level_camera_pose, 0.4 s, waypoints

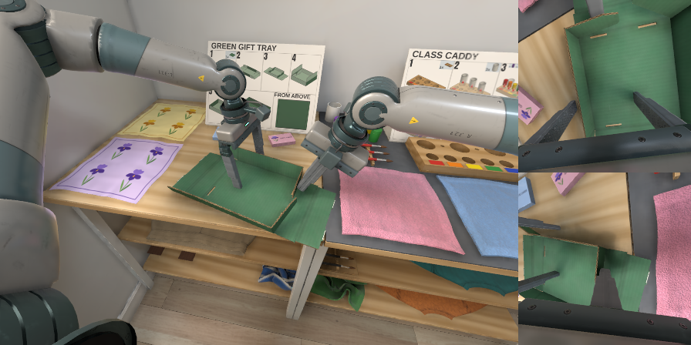R 114 404 398, -32 93 17, 84 36 -41, 0. L -29 425 487, 15 99 0, -46 7 -88, 126. Base. Head 20 42. Camera 445, 0 67 74, 100 0 0
R529601350468593517584536459000 L493606372515599500454507412126 B500500500 E500500

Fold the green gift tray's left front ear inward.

R519601356465592518583539460000 L493609372517598503454510412128
